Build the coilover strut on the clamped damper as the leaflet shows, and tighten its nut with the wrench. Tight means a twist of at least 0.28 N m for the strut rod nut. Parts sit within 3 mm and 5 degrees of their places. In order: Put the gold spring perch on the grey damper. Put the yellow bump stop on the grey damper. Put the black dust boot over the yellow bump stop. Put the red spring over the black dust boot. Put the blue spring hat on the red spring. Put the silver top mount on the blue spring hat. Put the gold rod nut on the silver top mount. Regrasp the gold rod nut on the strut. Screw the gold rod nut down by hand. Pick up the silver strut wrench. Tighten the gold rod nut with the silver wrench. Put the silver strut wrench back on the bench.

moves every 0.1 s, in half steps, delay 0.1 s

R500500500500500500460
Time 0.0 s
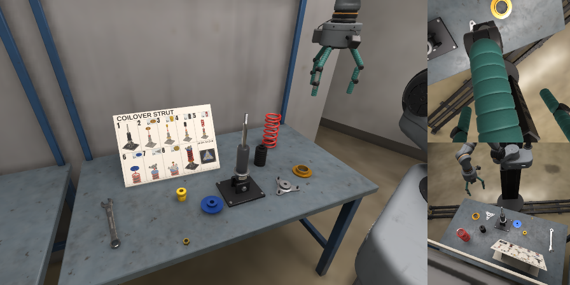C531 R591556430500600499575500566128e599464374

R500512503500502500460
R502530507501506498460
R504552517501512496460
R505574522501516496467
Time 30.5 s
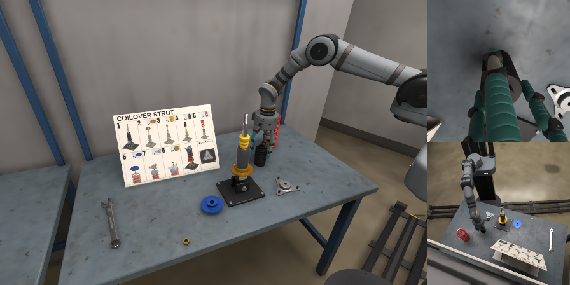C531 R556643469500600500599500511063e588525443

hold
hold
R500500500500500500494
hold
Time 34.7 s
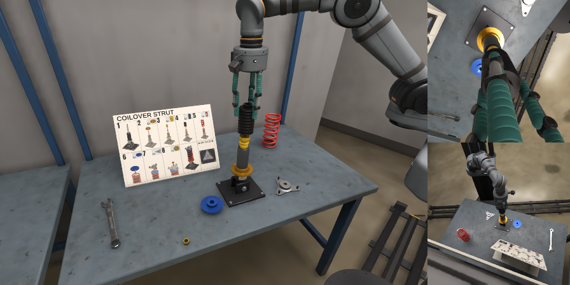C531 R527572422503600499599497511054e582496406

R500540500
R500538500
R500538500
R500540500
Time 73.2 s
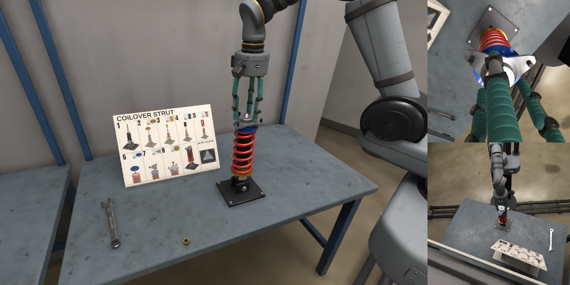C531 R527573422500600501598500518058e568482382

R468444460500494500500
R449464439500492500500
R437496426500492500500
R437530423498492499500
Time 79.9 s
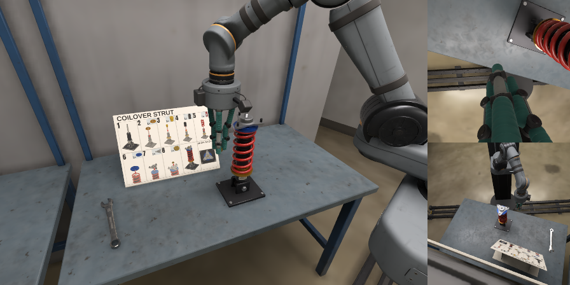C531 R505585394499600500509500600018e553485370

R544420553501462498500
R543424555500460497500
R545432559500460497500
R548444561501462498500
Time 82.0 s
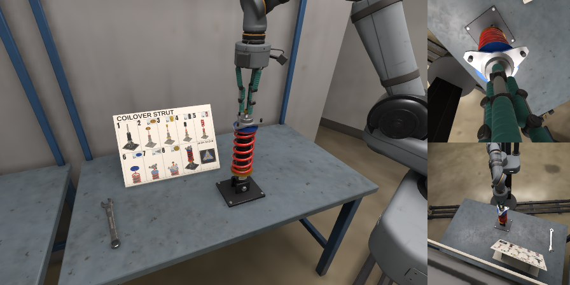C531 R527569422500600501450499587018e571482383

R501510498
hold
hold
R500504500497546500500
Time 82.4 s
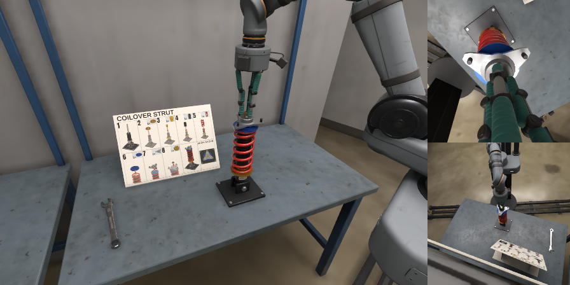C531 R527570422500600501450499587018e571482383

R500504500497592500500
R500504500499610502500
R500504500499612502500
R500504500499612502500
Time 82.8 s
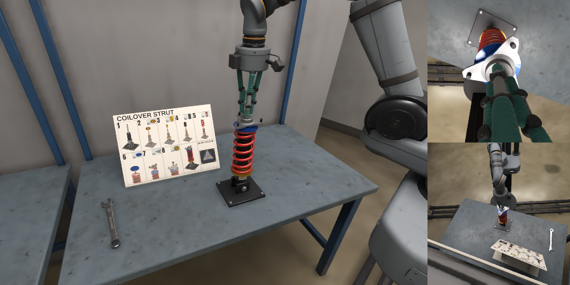C531 R527570422500600501512499599018e570482382

R500504500499612502500
R500504500499612502500
R500504500497614500500
R500504500497614500500
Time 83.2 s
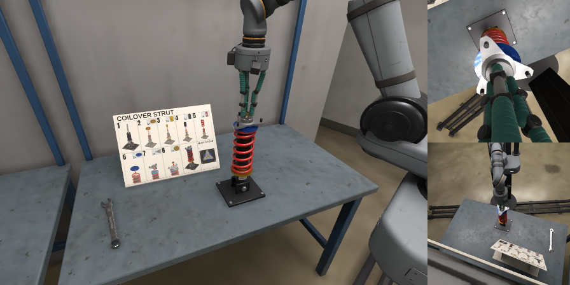C531 R527570422500600501582500558018e568482381

R500504500499612502500
R500504500500612500500
R500504500500612500500
R500504500499612502500
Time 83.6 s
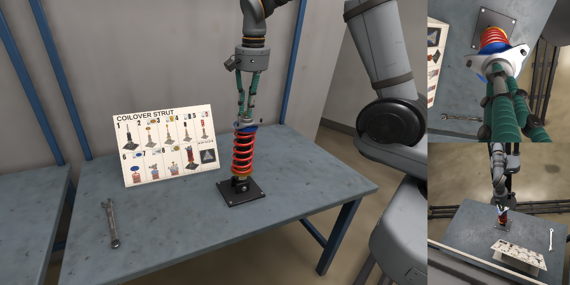C531 R527570422500600501597500477018e566482379

R500504500499612502500
R500504500499612502500
R500504500500612500500
R500504500500612500500
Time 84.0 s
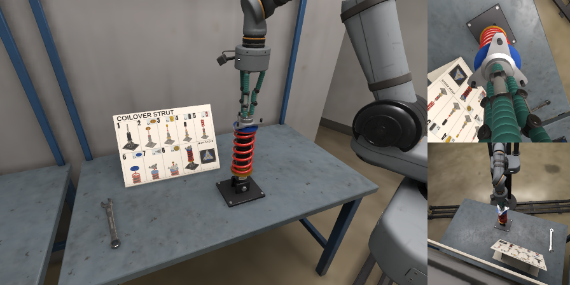C531 R527571422499600501549501413018e564482377

R500504500499612502500
R500504500499612502500
R500504500499612502500
R500504500498612499500
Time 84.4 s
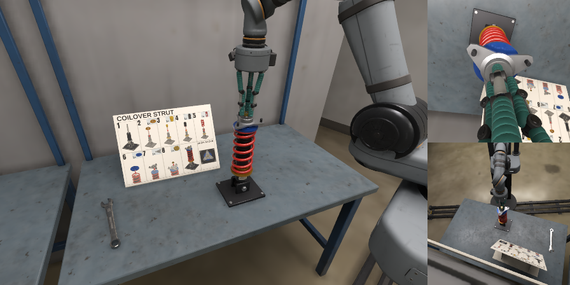C531 R527571422499600501468501405018e562482375

R500504500498606499500
R500504500500566500500
R500504500500524500500
hold
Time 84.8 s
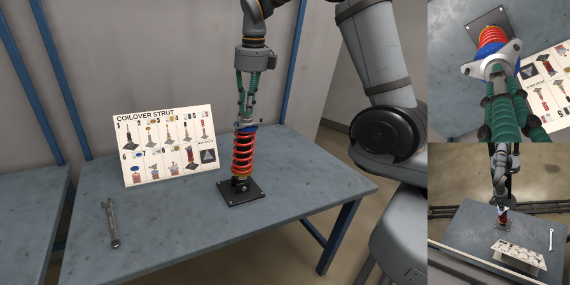C531 R527571422500600501420501440018e560483374

hold
R500500500
hold
hold
hold
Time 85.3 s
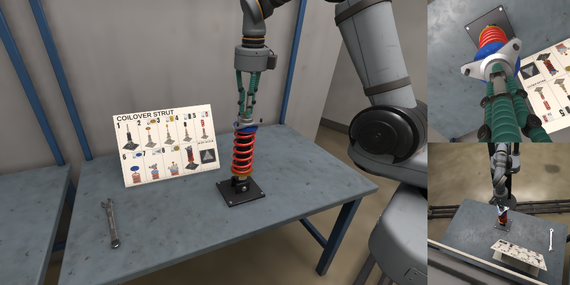C531 R527571422500600501419501441018e560483374

R500500500500500500510
hold
hold
hold
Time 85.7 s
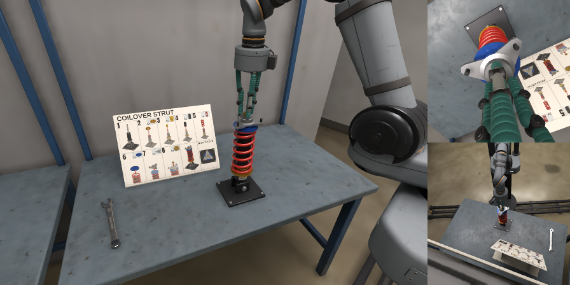C531 R527571422500600501419501441028e560483374

R500500500500498500500
R500502500500464500500
R500502500500422500500
R502502501500400500500
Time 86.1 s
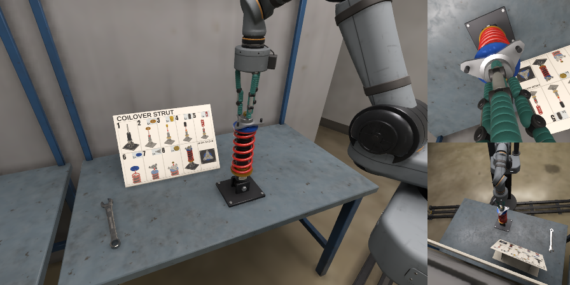C531 R527571422500600501432501427028e561483374

R502502501500394500500
R500500500501392498500
R498500499501392498500
R500500500500394500500
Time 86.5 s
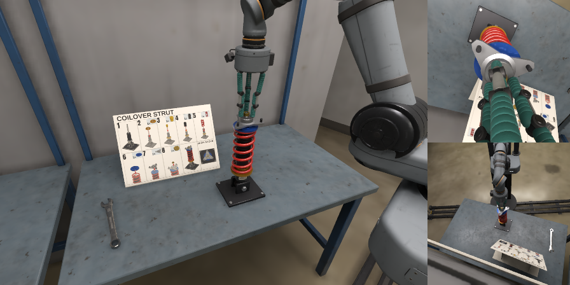C531 R527571422500600501506501400028e562482375

R502500501498394499500
R502498501501394498500
R500498500500394500500
R500500497500394500500
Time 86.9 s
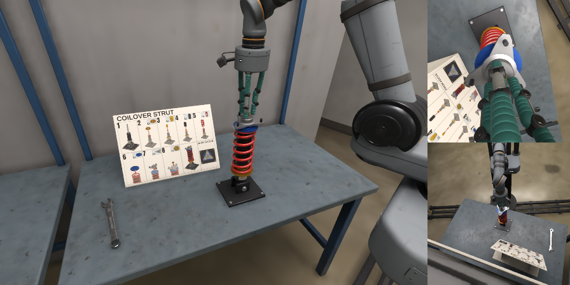C531 R527571422500600501576501435028e564482377

R500500500500394500500
R500500500500394500500
R500500500501394498500
R500500500501394498500
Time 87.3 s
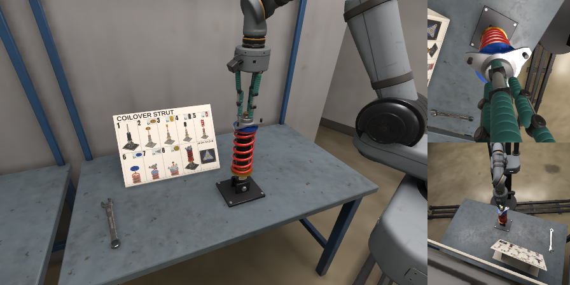C531 R527571422500600501600500509028e566482379

R500500500498394499500
R500500500498394499500
R500500500500392500500
R500498500500392500500
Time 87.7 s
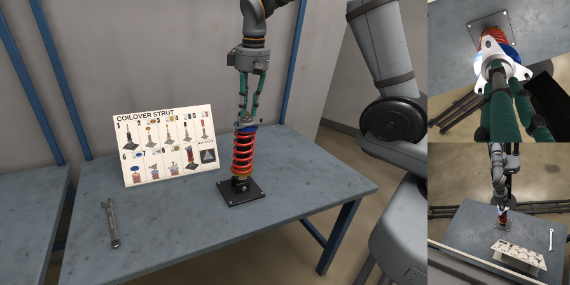C531 R527571422500600501562500578028e568482381

R500498500501394498500
R499500502501394498500
R499500502500394500500
R500500500500394500500
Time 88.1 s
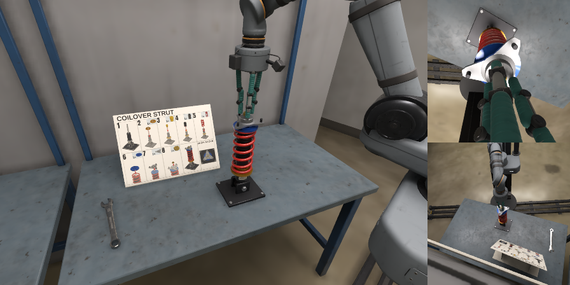C531 R527571422500600501486499599028e570482382

R503500500501394498500
R500500500501394498500
R500500500498398499500
R500500500498430499500
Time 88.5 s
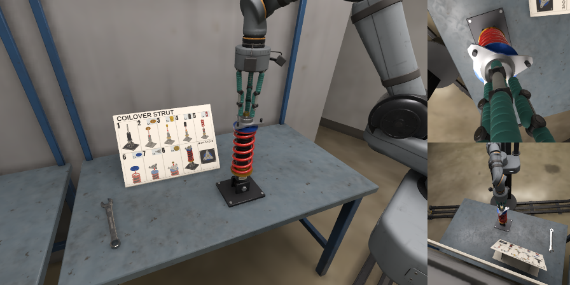C531 R527570422500600501419499559028e571483383

R500500500500472500500
hold
hold
R500500500500502500488
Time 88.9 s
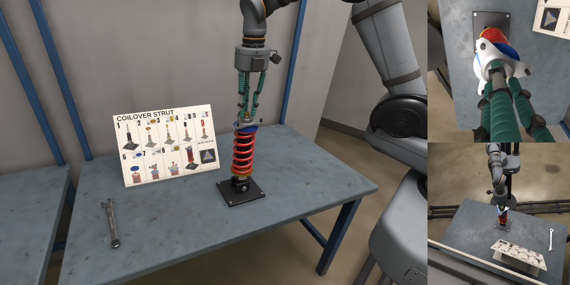C531 R527570422500600500408500540028e572483384

hold
R500500500500500500500
hold
R500500500500502500500
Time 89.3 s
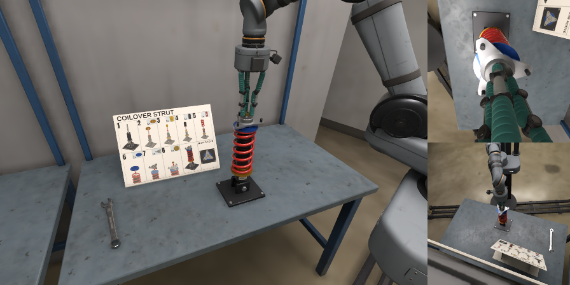C531 R527571422500600501409500540019e572483384

R500500500500536500500
R500500500500580500496
R500500500499604502500
R500500500499608502500
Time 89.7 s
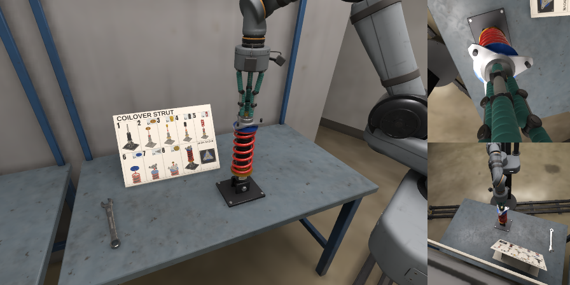C531 R527571422500600501431500572018e571483384

R500500500499608502500
R500500500499608502500
R500500500499610502500
R500500500499610502500
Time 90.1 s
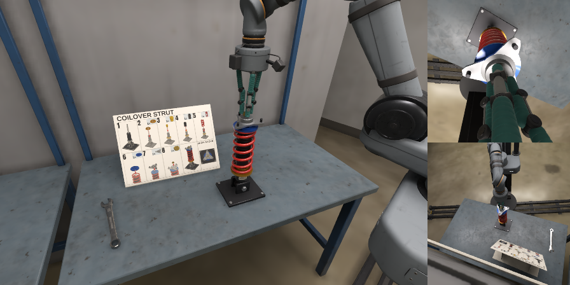C531 R527571422500600500506500600018e570482382

R500500500499608502500
R500500500500608500500
R500500500500608500500
R500500500499608502500
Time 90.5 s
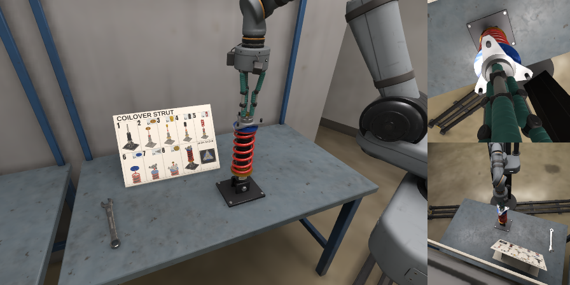C531 R527571422500600500577500563018e568482381

R500500500499608502500
R500500500500608500500
R500500500500608500500
R500500500502608501500
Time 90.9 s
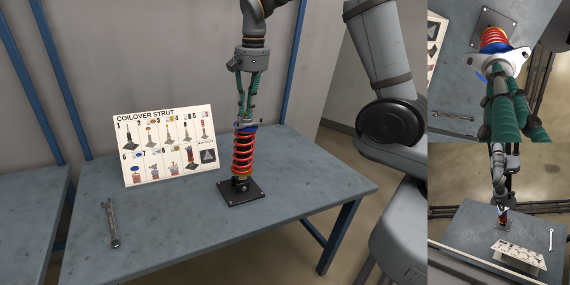C531 R527571422500600500599500487018e566482379

R500500500500608500500
R500500500499610502500
R500500500499610502500
R500500500500608500500
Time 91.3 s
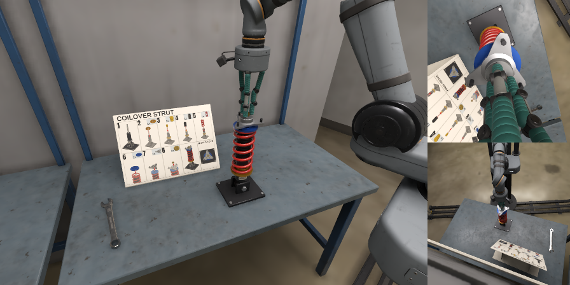C531 R527571422500600500558500418018e564482377

R500500500500608500500
R500500500500608500500
R500500500500608500500
R500500500500608500500
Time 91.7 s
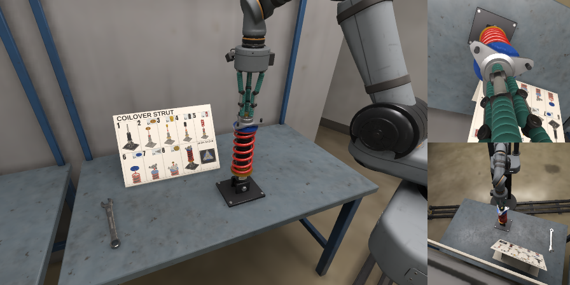C531 R527571422500600500480500402018e562483376

R500500500499608502500
R500500500499606502500
R500500500500572500500
R500500500500528500500
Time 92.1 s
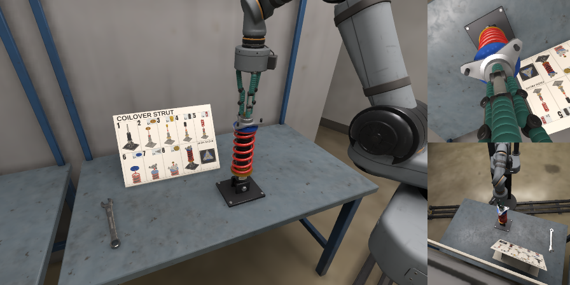C531 R527571422500600500417500445018e560483374

hold
hold
R500500500500500500510
hold
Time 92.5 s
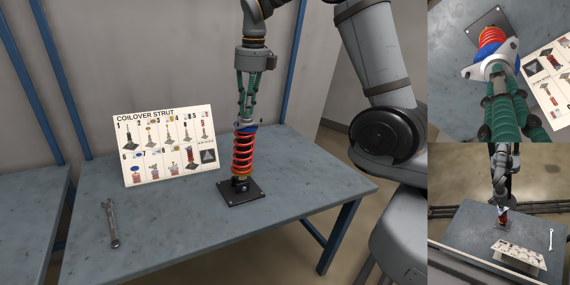C531 R527571422500600500414500449018e560484374

hold
hold
R500500500500482500500
R500500500500442500500
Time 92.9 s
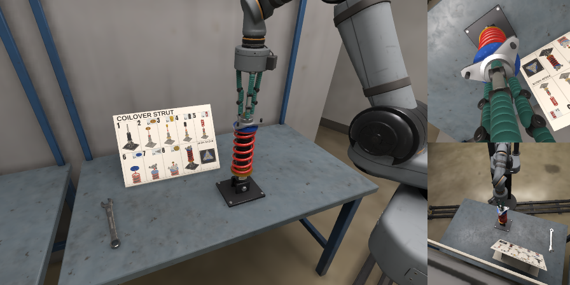C531 R527571422500600500415500448028e560484374

R500500500501408498500
R500500500501394498500
R500500500500392500500
R500500500500394500500
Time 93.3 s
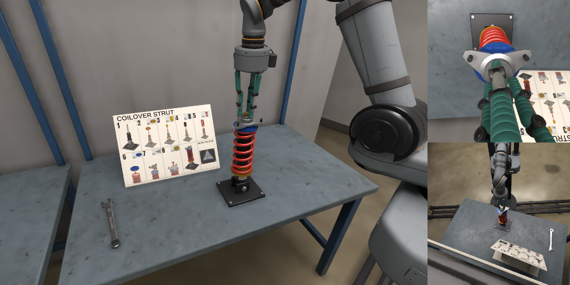C531 R527571422500600501466501406028e561483375

R502500501500394500500
R500500500500394500500
R500500500500394500500
R500500500501394498500
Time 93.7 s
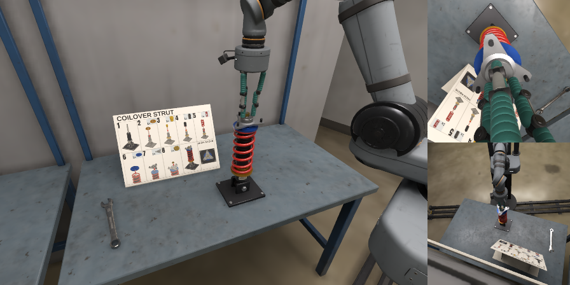C531 R527571422500600500544500410028e563482376

R500500500501394498500
R500498500500394500500
R500500500500394500500
R501500498500394500500
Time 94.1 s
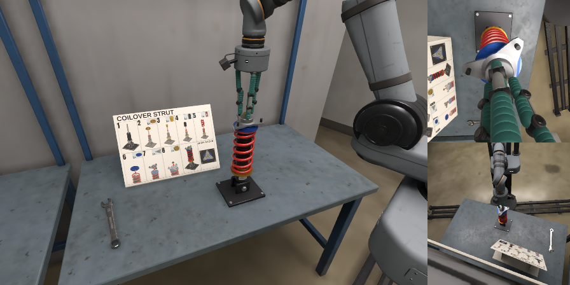C531 R527571422500600501592500460028e565482378

R501500498498394499500
R500500500498394499500
R499500502500394500500
R500500500500392500500
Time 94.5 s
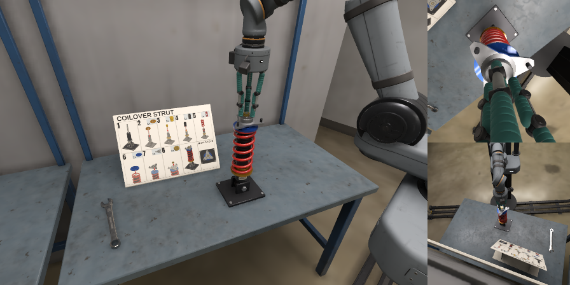C531 R527571422500600500588500548028e567482380

R500500500501394498500
R500500500501394498500
R500500500500394500500
R500500500500394500500
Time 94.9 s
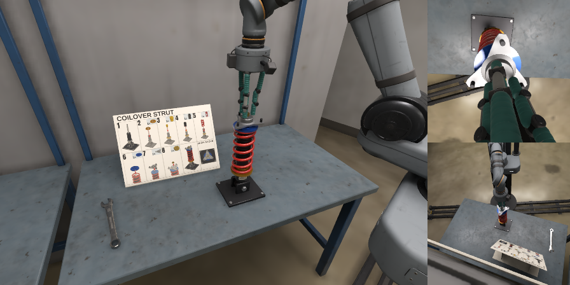C531 R527571422500600501526499596028e569482381

R502500501500394500500
R500500500501394498500
R500500500501394498500
R500500500501394498500
